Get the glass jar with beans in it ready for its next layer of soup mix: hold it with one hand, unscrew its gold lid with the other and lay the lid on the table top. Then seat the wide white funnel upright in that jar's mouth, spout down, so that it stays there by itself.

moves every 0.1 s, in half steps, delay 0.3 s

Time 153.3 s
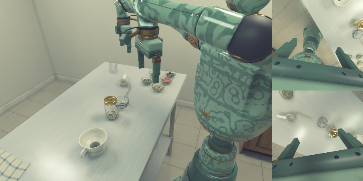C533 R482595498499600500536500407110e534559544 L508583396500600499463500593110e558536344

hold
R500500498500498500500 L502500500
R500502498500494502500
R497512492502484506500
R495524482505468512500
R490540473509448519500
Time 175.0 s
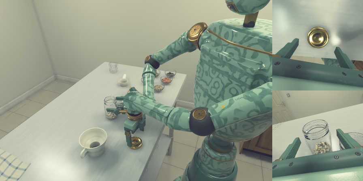C533 R460661463408518536536500593102e520622509 L494674408499600500551500586102e550607360

R459498360463472422480e442444444 L608420437e542494407
R461518352460470414500 L598428442e539494427
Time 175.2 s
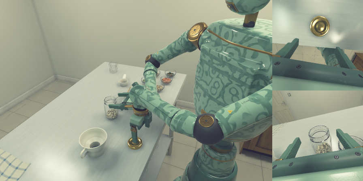C533 R464651460409522534535500594087e520621510 L503662403499600500551500586102e551604348

R467522358459472418500 L570450459e527492452
R474514379464476432500 L539472477e514494475
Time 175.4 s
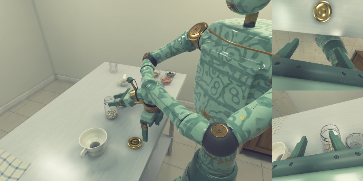C533 R461648449413543525529503596062e515616506 L515653397498600501551500586102e555602336

R485506427475484459500 L516490493
R494502470487492481500
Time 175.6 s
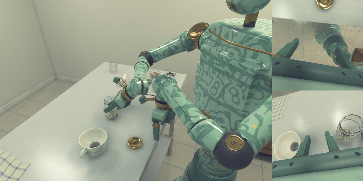C533 R457650434429569510521508597042e510611499 L525645391498600501551500586102e559601328

R500500494
hold
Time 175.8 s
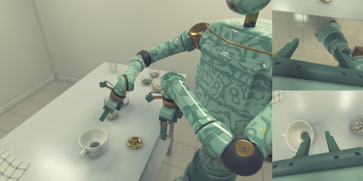C533 R454651424444583498517514598042e506608492 L529642388499600501551500586102e561601324

hold
hold
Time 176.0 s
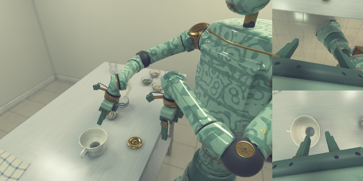C533 R453652417455589490515519597042e506608489 L530641388499600501551500586102e561601324

hold
R496510504
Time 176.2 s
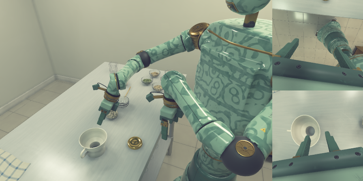C533 R453652417456589489514519597042e506608489 L530641388500600500551500586102e561601324

R492522506
R486538505
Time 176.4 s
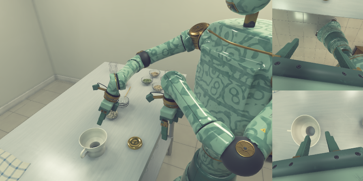C533 R453652417456589489514519597042e506608489 L530641388500600500551500586102e561601324

R480550505
R478556501
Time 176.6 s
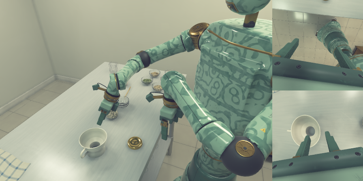C533 R452653417456589489514519597042e506608489 L530641388500600500551500586102e561601324

R478550499
R484534497
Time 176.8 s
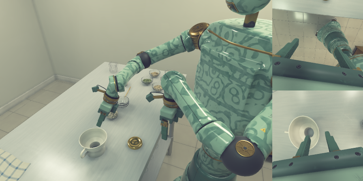C533 R451656418456589489514519597042e506609489 L530641388500600500551500586102e561601324

R492520499
R496508500
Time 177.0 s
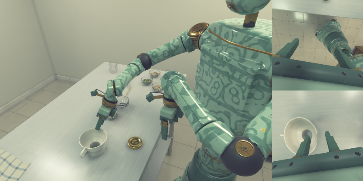C533 R448662418456589489515519597042e507611487 L530641388500600500551500586102e561601324

hold
hold
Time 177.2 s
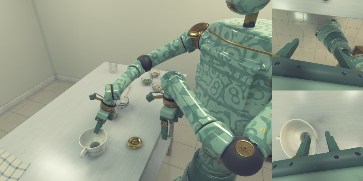C533 R446666418456589489514519597042e508612486 L530641388500600500551500586102e561601324

R502498500500500500460
R502498500500500500460
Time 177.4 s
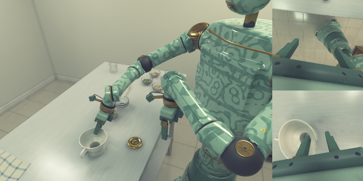C533 R446668418456589489514519597042e508613485 L530641388500600500551500586102e561601324

R500498500500500500473
hold
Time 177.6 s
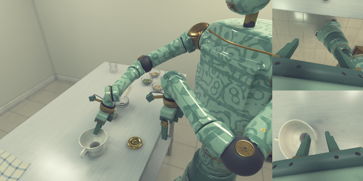C533 R446668418456589489514519597042e508613485 L530641388500600500551500586102e561601324

hold
hold
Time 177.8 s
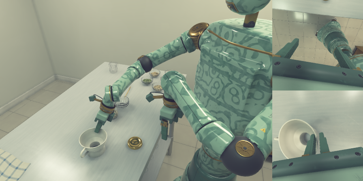C533 R446667418456589489514519597004e508613485 L530641388500600500551500586102e561601324

hold
hold
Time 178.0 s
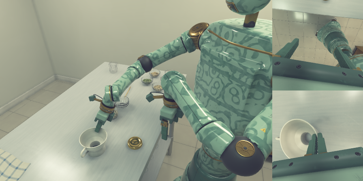C533 R446667418456589488514520597004e508613485 L530641388500600500551500586102e561601324

R502486502
R502466502
R500432500
R500408504
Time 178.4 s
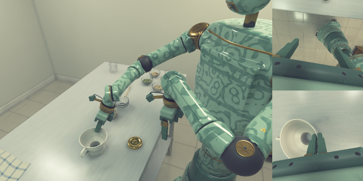C533 R446667418456589488514520597004e508613485 L530641388500600500551500586102e561601324

R506392524
R513392553
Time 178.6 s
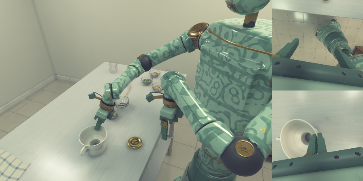C533 R446663418456589489514519597004e507612486 L530641388500600500551500586102e561601324

R520400593500500500500
R526414621
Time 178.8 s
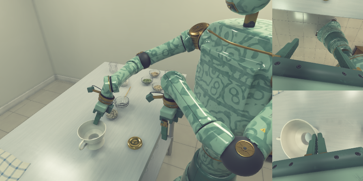C533 R446653418456589489514519597004e506608487 L530641388500600501551500586102e561601324

R530444628
R527476616
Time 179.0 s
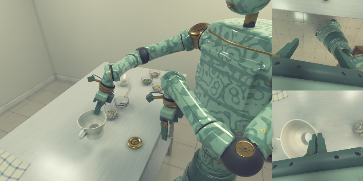C533 R448642425456589489514520597004e505604493 L530641388500600501551500586102e561601324

R519494577
R508498536
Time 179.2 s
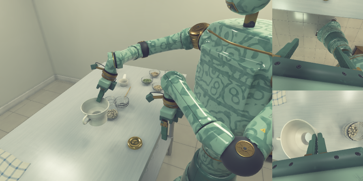C533 R450635435455589489514520597004e506599505 L530641388500600501551500586102e561601324

R503498510
hold
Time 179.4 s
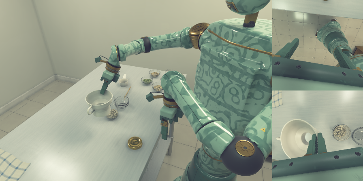C533 R453632447455589489514520597004e510597516 L530641388500600500551500586102e561601324

hold
L502498500
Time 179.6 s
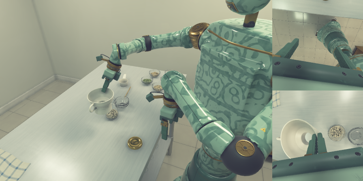C533 R454632452456589489514519597004e512596520 L530641388500600500551500586102e561601324

R502498502
R505500516
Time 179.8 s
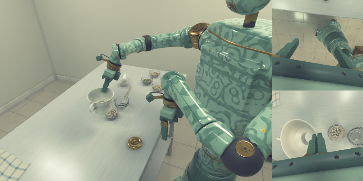C533 R454632452456589489515519597004e512596520 L530641388500600500551500586102e561601324

R508500538498500500500
R514500567
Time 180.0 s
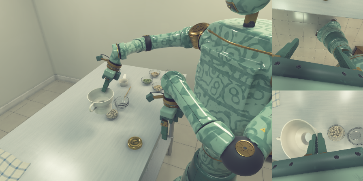C533 R454632452456589489515519597004e512596520 L530641388500600500551500586102e561601324

R520500591496500498500
R520502599496500498500
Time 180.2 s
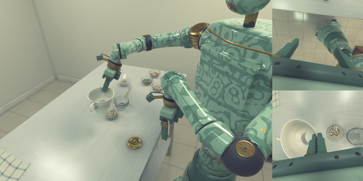C533 R454633454456589489514519597004e513596521 L530641388500600501551500586102e561601324

R518504591496500498500
R512510561 L500500500
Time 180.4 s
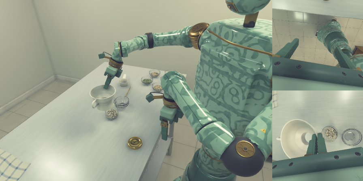C533 R455633459456589488514520597004e517594527 L530641388500600501551500586102e561601324

R508516532498500498500
R503516510
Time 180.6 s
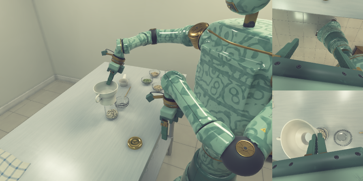C533 R458633472456589487514522597004e523591535 L530641388500600500551500586102e561601324

R500512502
R500506500
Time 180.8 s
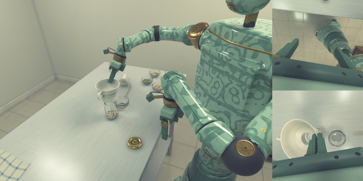C533 R459634478457589486514522596004e528588540 L530641388500600500551500586102e561601324

R502502500
hold
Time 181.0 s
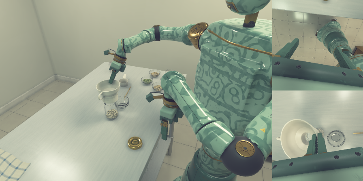C533 R459636478457589485514523596004e529588541 L530641388500600500551500586102e561601324

hold
hold
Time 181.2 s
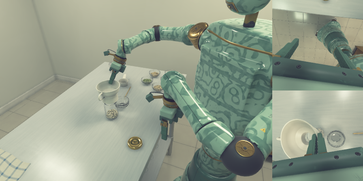C533 R459637478457589486514523596004e529588541 L530641388500600500551500586102e561601324

R502504500
R502508500
R502510500
R500510500
